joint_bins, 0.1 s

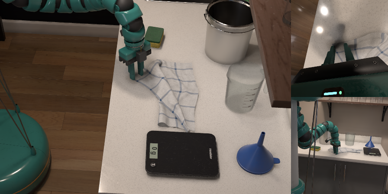R joints 90 11 -31 21 -61 -38 7, 339 -683 925, -1 -12 -99, 100 -4 0, 28. Torso joints 762. Camera -555 -1633 2078, 51 51 -70, 73 -68 4

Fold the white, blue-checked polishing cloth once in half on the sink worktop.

128 128 128 128 129 128 129 49 128
